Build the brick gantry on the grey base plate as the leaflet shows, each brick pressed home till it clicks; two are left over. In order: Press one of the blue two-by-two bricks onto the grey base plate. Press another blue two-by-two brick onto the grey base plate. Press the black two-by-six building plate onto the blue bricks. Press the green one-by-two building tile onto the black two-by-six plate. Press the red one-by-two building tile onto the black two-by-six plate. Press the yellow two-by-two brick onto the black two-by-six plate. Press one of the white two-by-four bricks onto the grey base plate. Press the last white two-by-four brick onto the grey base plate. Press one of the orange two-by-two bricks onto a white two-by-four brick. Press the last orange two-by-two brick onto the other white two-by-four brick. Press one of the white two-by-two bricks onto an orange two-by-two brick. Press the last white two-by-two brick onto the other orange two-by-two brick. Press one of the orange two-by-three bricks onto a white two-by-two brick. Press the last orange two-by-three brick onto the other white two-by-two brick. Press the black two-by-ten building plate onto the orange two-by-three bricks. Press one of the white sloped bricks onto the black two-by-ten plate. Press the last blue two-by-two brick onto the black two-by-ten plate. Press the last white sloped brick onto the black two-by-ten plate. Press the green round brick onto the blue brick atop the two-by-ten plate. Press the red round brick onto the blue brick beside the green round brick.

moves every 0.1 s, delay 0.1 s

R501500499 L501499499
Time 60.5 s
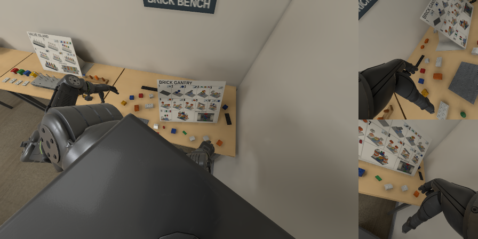C562 R525647285500600500561500579081t513490603i518589604m503590605r489590602l476588586e520621193 L396641363500600500439500421080t513510603i518411604m503411605r489410602l476412586e398592275

B500503501
B499509502
B498518504
B496527507
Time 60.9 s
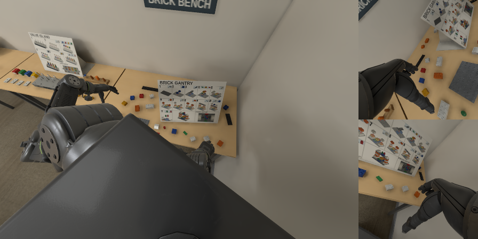C561 R525647286500600500561500579081t513490603i518589604m503590605r489590602l476588586e520621193 L395641364500600500439500421080t513510603i518411604m503411605r489410602l476412586e397592275

B495536510
B494543511
B494549512
B494554514
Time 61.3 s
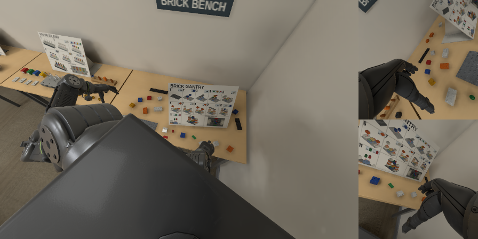C562 R525647285500600500561500579081t513490603i518589604m503590605r489590602l476588586e522621192 L396641363500600500439500421080t513510603i518411604m503411605r489410602l476412586e400592274

B493556515
B492557515
B492557514
B493555514
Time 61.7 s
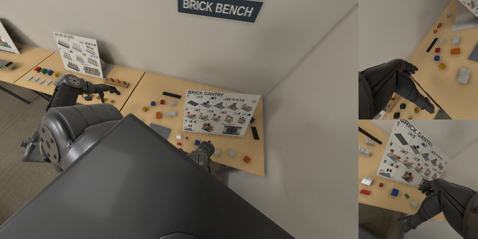C562 R525647285500600500561500579081t513490603i518589604m503590605r489590602l476588586e520621193 L396641363500600500439500421080t513510603i518411604m503411605r489410602l476412586e398592275

B494551513
B495546512
B495540510
B496532508
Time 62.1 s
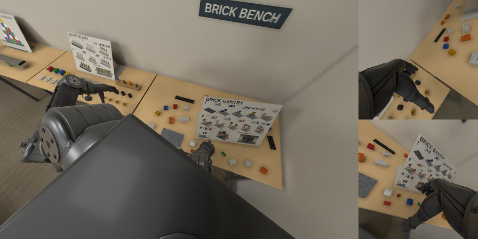C562 R526647285500600500561500579081t513490603i518589604m503590605r489590602l476588586e521621192 L397641363500600500439500421080t513510603i518411604m503411605r489410602l476412586e398592274

B497523506
B498514504
hold
hold
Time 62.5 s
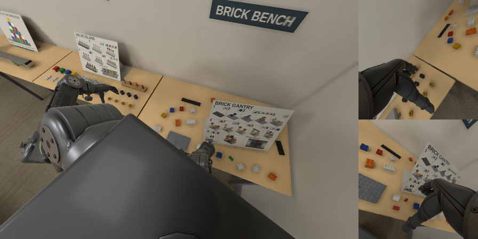C562 R526647285500600500561500579081t513490603i518589604m503590605r489590602l476588586e522621192 L397641363500600500439500421080t513510603i518411604m503411605r489410602l476412586e398592274

hold
hold
hold
hold
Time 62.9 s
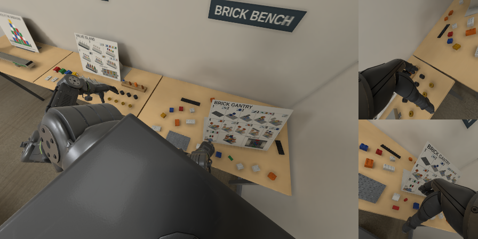C562 R525647285500600500561500579081t513490603i518589604m503590605r489590602l476588586e520621193 L396641363500600500439500421080t513510603i518411604m503411605r489410602l476412586e397592275

hold
hold
hold
hold
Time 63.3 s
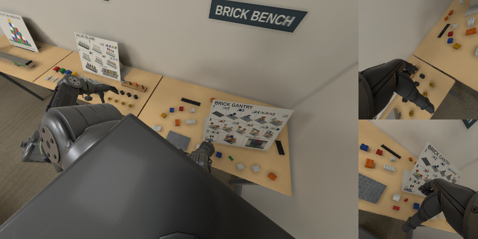C562 R525647285500600500561500579081t513490603i518589604m503590605r489590602l476588586e520621193 L396641363500600500439500421080t513510603i518411604m503411605r489410602l476412586e397592275

hold
hold
hold
L505500501
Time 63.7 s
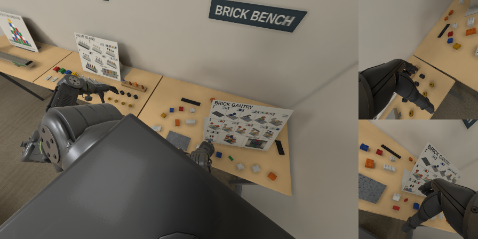C562 R525647285500600500561500579081t513490603i518589604m503590605r489590602l476588586e521621193 L396641363500600500439500421080t513510603i518411604m503411605r489410602l476412586e398592275

L512501504500501498500
L524502508500502496500
L536503514500504494500
L550503519500505493500
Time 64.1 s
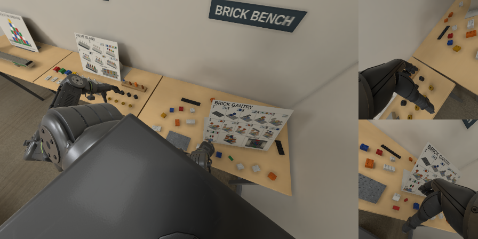C562 R525647285500600500561500579081t513490603i518589604m503590605r489590602l476588586e521621193 L404642366504600499437502422080t513510603i518411604m503411605r489410602l476412586e399593277

L563501523500507491500
L576498525500509490500
L588494527500510488500
L599487527500512488500
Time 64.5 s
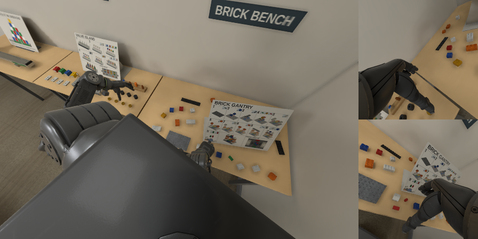C562 R525647285500600500561500579081t513490603i518589604m503590605r489590602l476588586e521621193 L425642373514599498431508428080t513510603i518411604m503411605r489410602l476412586e403597285

L607479526500513487500
L614471523501515488500
L617462519501516488500
L619454513502517490500e536499551
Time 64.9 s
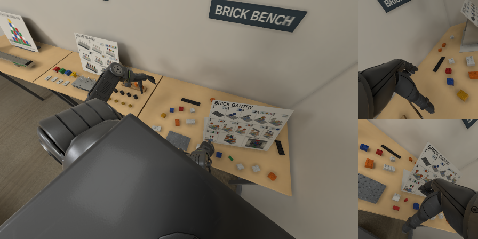C562 R525647285500600500561500579081t513490603i518589604m503590605r489590602l476588586e520621193 L461635382526596495422518439080t513510603i518411604m503410605r489410602l476412586e413599300

L617446506502517491500e536492552
L612440498503517494500e535484552
L605437490504517496500e534476551
L596435483504517498500e532469549
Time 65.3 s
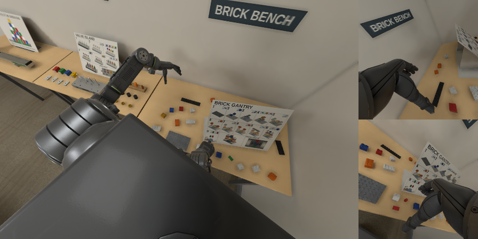C562 R525647285500600500561500579081t513490603i518589604m503590605r489590602l476588586e520621192 L498617383531595492414524456080t513510603i518411604m503410605r489410602l476412586e424595317

L584436478505515500500e529463546
L572439474505513503500e525457542
L559444473506510505500e521452537
L546449473506507507500e516448532
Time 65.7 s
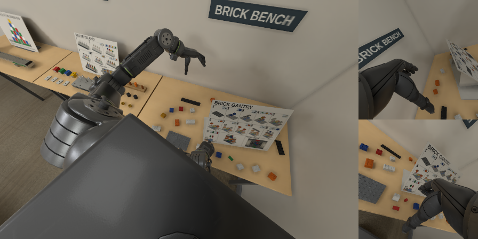C562 R525647285500600500561500579081t513490603i518589604m503590605r489590602l476588586e520621192 L525596375525596493406522473080t513510603i518411604m503410605r489410602l476412586e433582332

L533455475506504508500e510445526
L521461479506501509500e507444521
L510467483505498510500e502445515
L501472488505495510500e498445510
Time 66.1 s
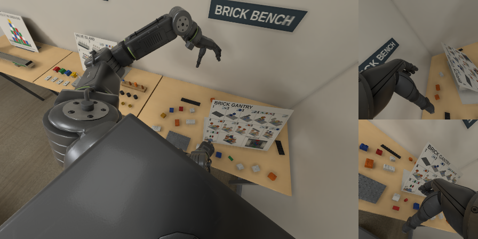C562 R525647285500600500561500579081t513490603i518589604m503590605r489590602l476588586e520621192 L532583369514599499404514475080t513510603i518411604m503410605r489410602l476412586e436564339

L492477492504492510500e491448504
Re500500501 L486480496503490509500e489451500
L480483499502488507500e486455495
L476485502502487506500e485460493
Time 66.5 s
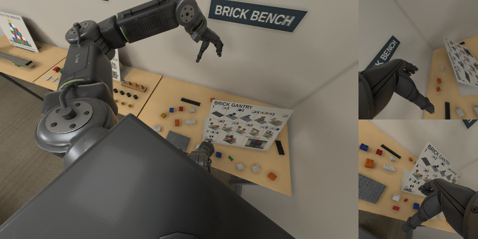C562 R525647285500600500561500579081t513490603i518589604m503590605r489590602l476588586e520620193 L527577368505600504407506464080t513510603i518411604m503410605r489410602l476412586e433548340

L474488503501486505500e484466491
L473490504500485504500e482470489
L473492504499485503500e484475489
L474493504499486502500e483479488
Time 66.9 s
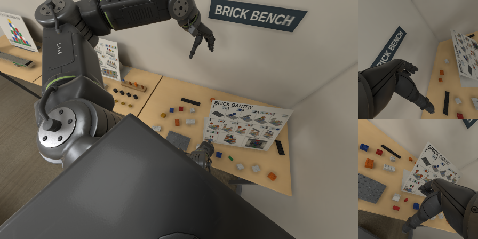C562 R525647285500600500561500579081t513490603i518589604m503590605r489590602l476588586e520621193 L518574370500600504414502449080t513510603i518411604m503410605r489410602l476412586e427537337

L475494503498487501500e483483488
L477496502498488500500e486486489
L480497501498489500500e487489490
L483498500498491500500e488492491
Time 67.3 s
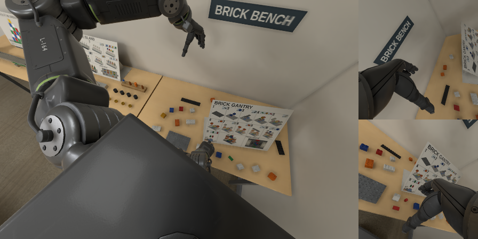C562 R525647285500600500561500579081t513490603i518589604m503590605r489590602l476588586e520621193 L511573371500600502421501439080t513510603i518411604m503410605r489410602l476412586e422533333

L486498499498492500500e491494493
L490498499499494500500e492495494
L493499499499495500500
L496499499
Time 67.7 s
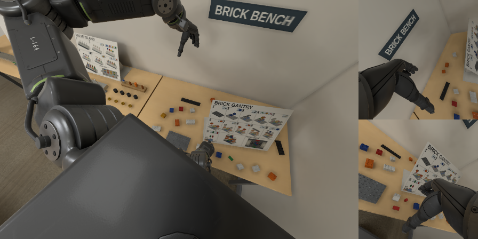C562 R525647285500600500561500579081t513490603i518589604m503590605r489590602l476588586e520621193 L507573371500600500426500433080t513510603i518411604m503410605r489410602l476412586e419531331

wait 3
L500499498
hold
L500498497
L500498496
hold
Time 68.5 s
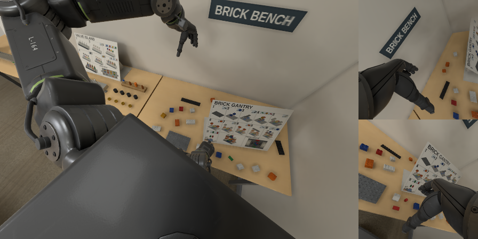C562 R525647285500600500561500579081t513490603i518589604m503590605r489590602l476588586e520621193 L507573371500600500426500432080t513510603i518411604m503410605r489410602l476412586e419531331

hold
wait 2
R500499499
R499496503502499500500
R496491510506497501500e511505507
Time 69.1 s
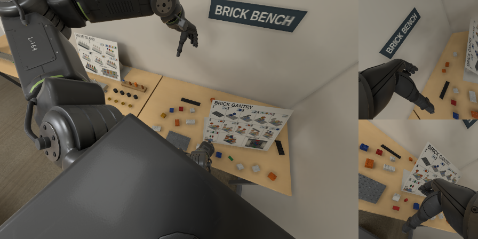C562 R525647285500600500561500579081t513490603i518589604m503590605r489590602l476588586e520621193 L507573371500600500426500432080t513510603i518411604m503410605r489410602l476412586e419531331

R493484519510494501500e523508513
R489478527514491502500e535511520
R484472532517487503500e544511526
R480469533519484503500e554510532
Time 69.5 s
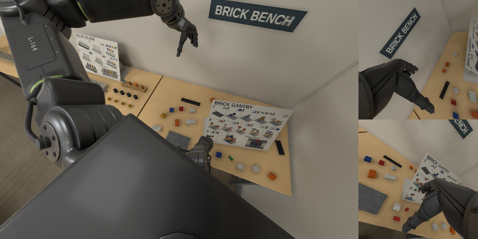C562 R522641294498599513554490584081t513490603i518589604m503590605r489590602l476588586e529624198 L507573371500600500426500432080t513510603i518411604m503410605r489410602l476412586e419531331

R476468531519481503500e564506538
R475471525517478503500e573500543
R477478517514476503500e581491546
R483487508509476502500e586481547
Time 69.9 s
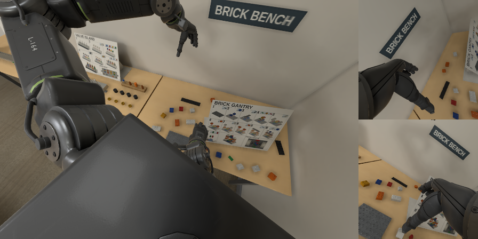C562 R512630304489594533531472591081t513490603i518589604m503590605r489590602l476588586e551625211 L507573371500600500426500432080t513510603i518411604m503410605r489410602l476412586e419531331

R494498500504477500500e588470547
R508508494498480498500e588458545
R523516490493484496500e585447541
R539521487489489495500e580437535
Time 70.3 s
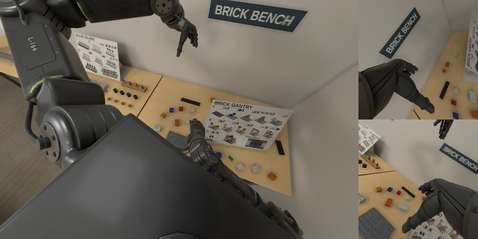C562 R513632303485594530512471595081t513490603i518589604m503590605r489590602l476588586e579613225 L507573371500600500426500432080t513510603i518411604m503410605r489410602l476412586e418531330

R554521485486495494500e573431527
R566519484485501493500e565428519
R572514484484506493500e555428512
R574508485485510493500e545430506
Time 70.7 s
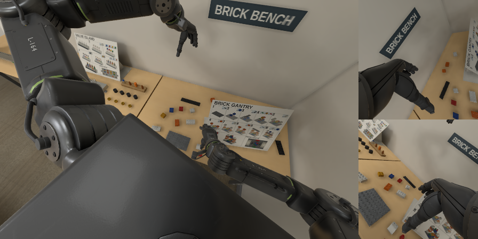C562 R532639298492598516508485599081t513490603i518589604m503590605r489590602l476588586e600592232 L506573371500600500426500432080t513510603i518411604m503410605r489410602l476412586e418531330

R571502486487512494500e536435501
R564498487489513495500e528444497
R554496488491513497500e521454495
R542495490493511498500e514464496
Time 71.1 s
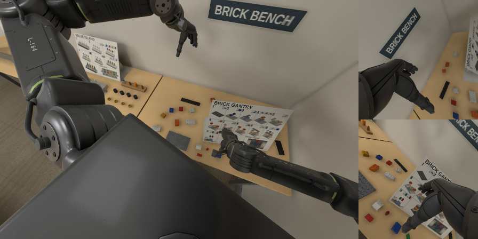C562 R555639294499600503523498597081t513490603i518589604m503590605r489590602l476588586e611573231 L506573371500600500426500432080t513510603i518411604m503410605r489410602l476412586e418531330

R529496493496508498500e509475497
R516497495
R507498497499502499500
hold
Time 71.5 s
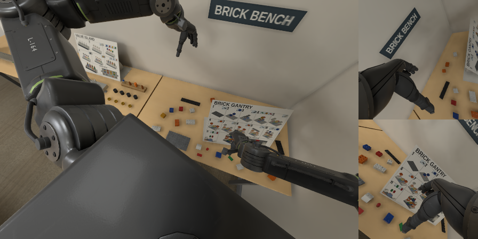C562 R560639292500600500527500596081t513490603i518589604m503590605r489590602l476588586e613567230 L506573371500600500426500432080t513510603i518411604m503410605r489410602l476412586e418531330

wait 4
R500499498
hold
hold
R500500498
hold
hold
hold
